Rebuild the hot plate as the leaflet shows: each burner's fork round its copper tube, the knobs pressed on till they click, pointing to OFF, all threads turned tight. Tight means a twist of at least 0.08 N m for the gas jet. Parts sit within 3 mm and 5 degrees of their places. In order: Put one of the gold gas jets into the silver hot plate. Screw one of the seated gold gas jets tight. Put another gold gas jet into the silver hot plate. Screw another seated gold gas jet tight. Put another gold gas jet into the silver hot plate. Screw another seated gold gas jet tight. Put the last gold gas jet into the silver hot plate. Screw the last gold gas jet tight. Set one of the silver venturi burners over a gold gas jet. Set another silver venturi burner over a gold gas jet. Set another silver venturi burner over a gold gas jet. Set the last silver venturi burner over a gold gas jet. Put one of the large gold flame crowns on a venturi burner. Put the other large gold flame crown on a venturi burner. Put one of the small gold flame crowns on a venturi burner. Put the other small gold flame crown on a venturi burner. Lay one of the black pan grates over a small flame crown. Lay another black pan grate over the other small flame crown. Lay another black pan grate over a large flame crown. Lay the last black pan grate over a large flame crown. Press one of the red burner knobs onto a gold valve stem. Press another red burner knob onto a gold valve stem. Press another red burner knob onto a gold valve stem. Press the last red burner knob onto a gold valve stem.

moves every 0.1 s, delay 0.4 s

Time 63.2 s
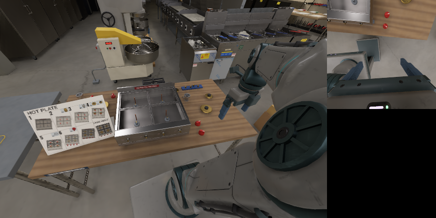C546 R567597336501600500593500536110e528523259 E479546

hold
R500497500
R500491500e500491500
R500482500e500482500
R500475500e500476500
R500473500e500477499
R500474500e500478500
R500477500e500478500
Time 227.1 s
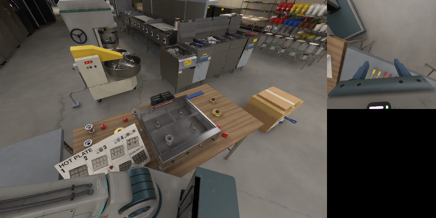C544 R348669204499600501449500414073e403556246 E424544

hold
R499500503500503500500
R491502516500517500500
R482503531500532500500
R477504540499541500500
R477504541499543500500
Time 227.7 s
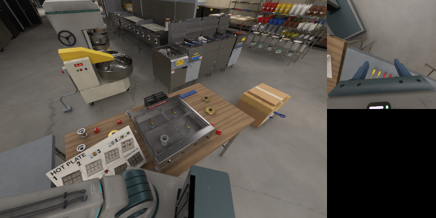C544 R349669201499600501450500413073e403556244 E422544

R477504541500544499500
R477504541500543499500
R477505541500543500500
R477505541500543500500
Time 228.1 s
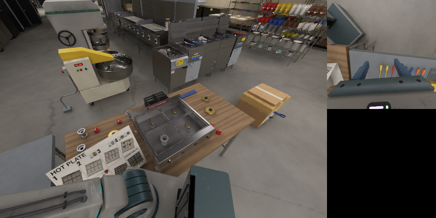C544 R342670212499600500418500442073e401556248 E422544

R477504540500543500500e491509504
R477504540500543500500e491510505
R478504541500543500500e490511506
R480505541500543500500e489512507
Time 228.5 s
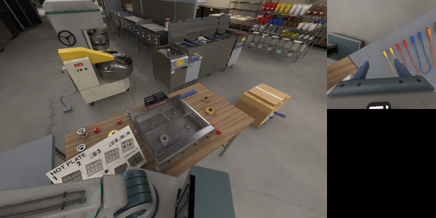C544 R333672229500600501400500500073e397558251 E422544

R482504541500542500500e490511507
R484505540500542499500e490511508
R486504541499543500500e490511508
R489505541500543500500
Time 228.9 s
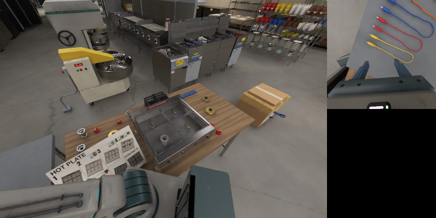C544 R324674246500600500418500557073e394562254 E422544

R492504541500543500500
R494504540500543499500
R495504541500543499500
R497505541500542500500
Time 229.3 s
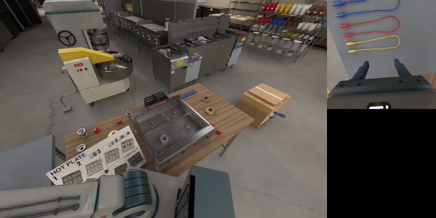C544 R318676262500600499464501593073e390567257 E422544

R501504540500542500500
R503504541500543500500
R506504541500543499500
R508505541500543499500
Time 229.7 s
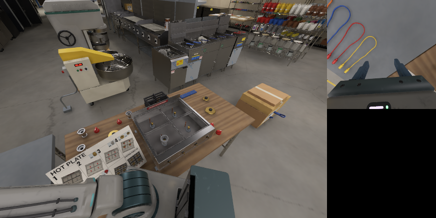C544 R316677278501600499523500597073e387571261 E422544

R510504541500543499500e496506507
R512504540500543500500e496506507
R515505540500543500500e497505508
R517505541500543499500
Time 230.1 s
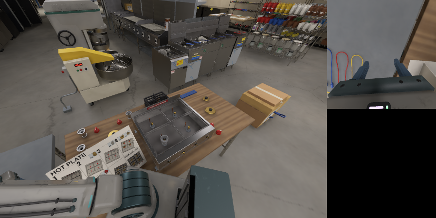C544 R318679295501600499574500567073e385573265 E422544

R519504542500543499500
R521504541500542499500
R522504541501542500500
R523505541501543500500
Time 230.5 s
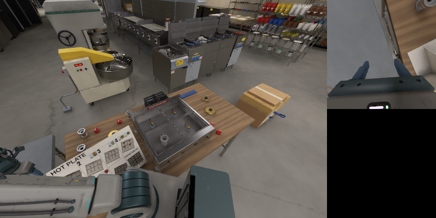C544 R323681311500600499599500513073e384575269 E422544

R523505541500543499500
R523505541500543499500e495510514
R523504541500543500500e495511514
R523504540500543500500
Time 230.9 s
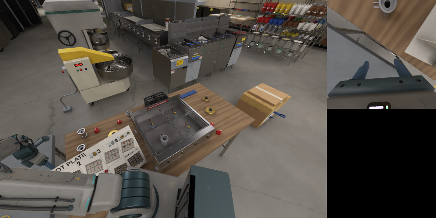C544 R332682327500600499589500455073e383576274 E422544

R523504540500542500500
R522505540500541499500
R519511533500534499500
R514516524500525500500
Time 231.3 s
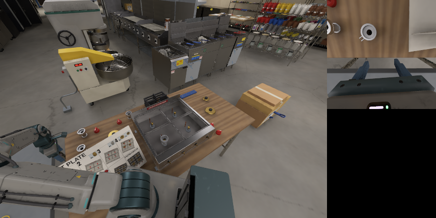C544 R341684344500600500548500412073e381581280 E422544

R507513512501513500500
R502505504501505500500
hold
R500499500
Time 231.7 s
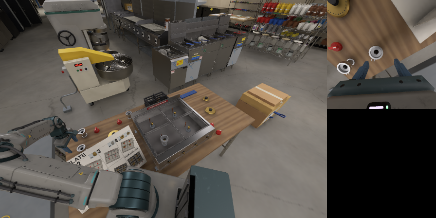C544 R350688358500600499497499400073e380586288 E422544

hold
hold
R501513501499500500500
R502525502
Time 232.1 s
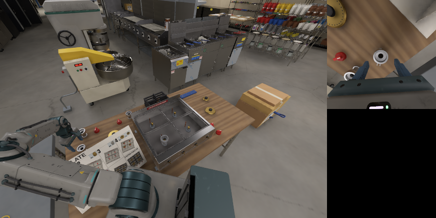C544 R351690360500600500489500401073e379587289 E422544

R502532502e495522506
R501527501
R501520500
R500512501
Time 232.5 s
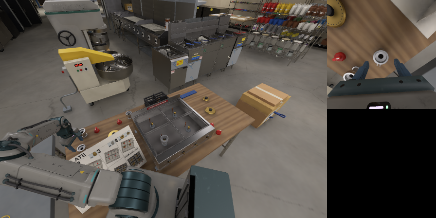C544 R351695360500600499489499401073e379590291 E422544

R500506500
hold
hold
hold
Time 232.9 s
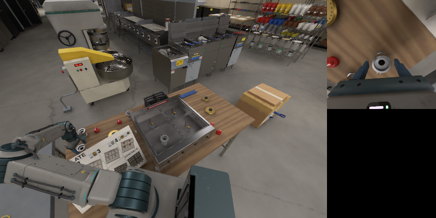C544 R352703361500600499489499401073e378596292 E422544

R500500501500500500460
R500500500500500500460
R500500500500500500460
R500500500500500500490
R500500500500500500490
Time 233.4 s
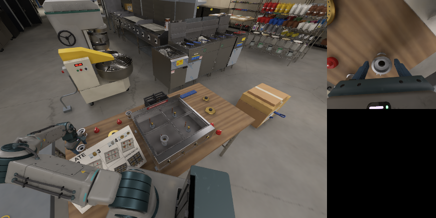C544 R352704361500600499489499401073e378596292 E422544

R500500500500500500490
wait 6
R499500500
hold
hold
hold
R500479501
R500456501500501500500
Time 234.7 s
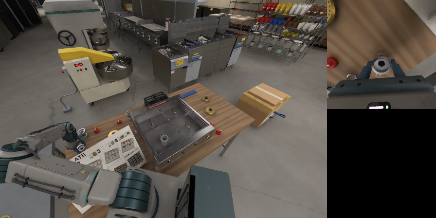C544 R351704361500600499489500401054e377596292 E422544

R500437501
R504434500500502499500e510464486
R510434504500503499500
R521439508500505499500
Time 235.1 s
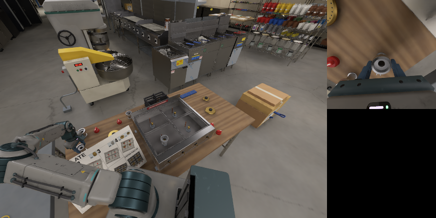C544 R351696361500600500489500401054e379591291 E422544

R538454515500506499500
R551470520499507498500
R560486524499508498500e511483513
R562494525500509499500e510488517
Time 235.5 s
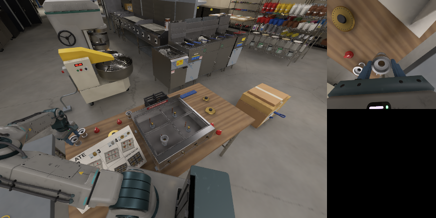C544 R355670362500600500485500401054e384576287 E422544

R564499525500508499500e510491521
R563500525500508499500
R563500526500508500500
R563500526500509500500
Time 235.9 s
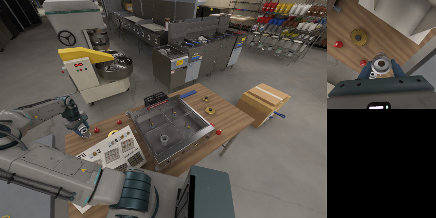C544 R377662370502600499474500403054e389568291 E422544

R564499525500509500500
R563499525500509500500e514499532
R563499525501508500500
R563500525501508500500
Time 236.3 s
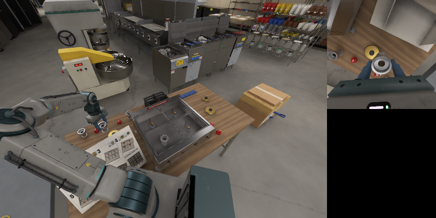C544 R403662380502600499463499407054e394564303 E422544

R563499525501508500500
R563499526500509500500
R563499526500509500500
R563500525501509501500e528508539
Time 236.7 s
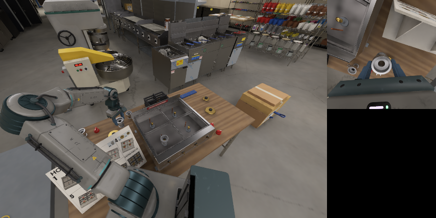C544 R429662390501600499452500412054e401563316 E422544

R563503525502508501500
R559508523502508501500
R543522517501506501500
R523535509501504500500
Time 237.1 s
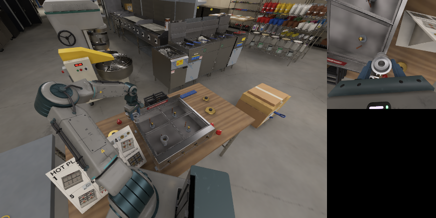C544 R454662400500600499442499419054e412565332 E422544

R507528503
R501511501
R500500500
hold
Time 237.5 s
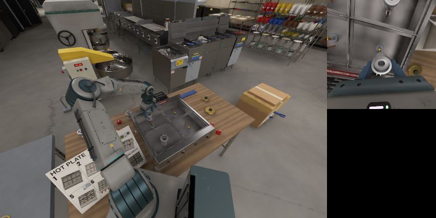C544 R472670406499600500435500424054e422572345 E422544

hold
hold
R503503496499500500500
R506508494498499500500
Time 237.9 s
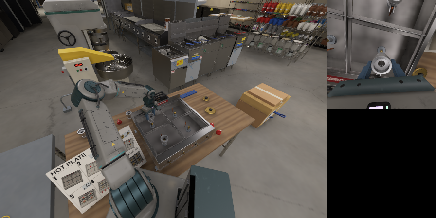C544 R473673407500600501435501424054e422573347 E422544

R505514495
R502517498
R500518499
R500518500e499512506
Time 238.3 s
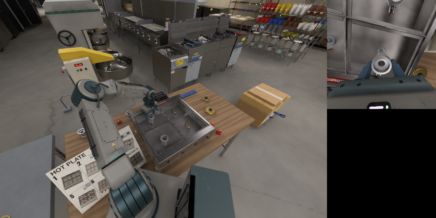C544 R474675406500600500435500424054e423574347 E422544

R500515500e499511505
R500513500e500508504
R500511500e501506504
R500509500e500506503
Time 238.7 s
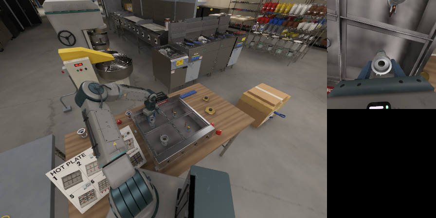C544 R474682405500600499436499424054e423578350 E422544

R499505500
hold
hold
R500503499500500501520
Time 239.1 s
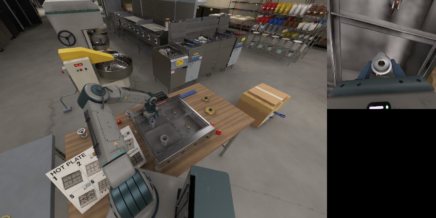C544 R474687405500600499435499424054e423581351 E422544

hold
R500502500
hold
R500498500
R500493500
